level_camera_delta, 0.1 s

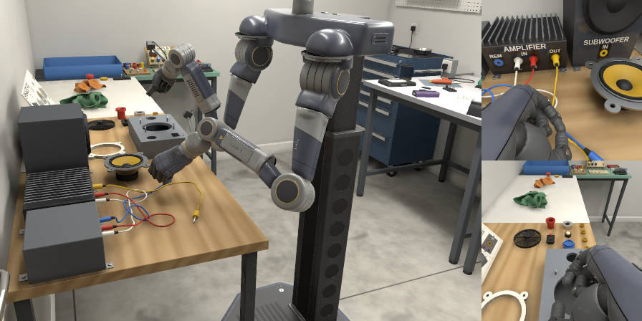R -326 393 1572, -58 82 -4, -7 0 100, 12, tips 18 28 107, 17 66 108, 6 44 74, -10 40 66, -21 39 60. L -227 560 1235, -26 83 50, 86 -4 52, 0, tips 17 -41 107, 19 -52 108, 6 -43 74, -10 -40 66, -22 -39 60. Base. Camera 613, 1 38 93, 100 -3 0

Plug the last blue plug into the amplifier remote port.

R500500500500500500501t500500500i500500500m500500500r500500500l500501500 L500500500500500500501t500498498i501504498m500499498r500500498l501500498 B500500500
